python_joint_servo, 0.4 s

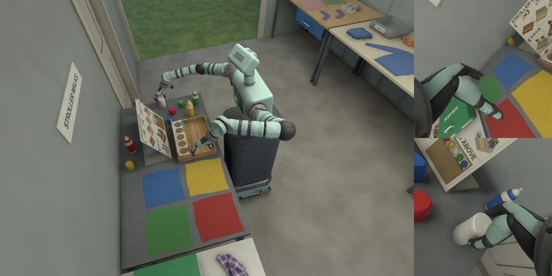R joints 50 62 -43 51 113 -57 -20, 601 -471 84, 0 0 -100, 94 35 0, 52, tips 13 7 105, 17 73 106, 3 71 106. L joints 30 125 -9 117 128 -66 49, 413 379 397, 0 0 -100, -100 0 0, 81, tips 13 10 103, 18 -89 104, 3 -90 105. Torso joints 271. Base. Camera 497 1088 1356, -10 -63 -77, -97 24 -7
right.servo_j([0.877, 1.085, -0.751, 0.892, 1.964, -0.988, -0.342])
right.gripper.move(0.052)
right.move_thumb(0.013, 0.007, 0.105)
right.move_index(0.017, 0.073, 0.106)
right.move_middle(0.003, 0.071, 0.106)
left.servo_j([0.518, 2.184, -0.163, 2.036, 2.229, -1.155, 0.848])
left.gripper.move(0.081)
left.move_thumb(0.013, 0.010, 0.103)
left.move_index(0.018, -0.089, 0.104)
left.move_middle(0.003, -0.090, 0.105)
torso.move(0.271)
base.move(0.000, 0.000, 0.000)

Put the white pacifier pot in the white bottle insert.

right.gripper.move(0.042)
right.move_thumb(0.013, 0.018, 0.104)
right.move_index(0.017, 0.067, 0.106)
right.move_middle(0.003, 0.066, 0.106)
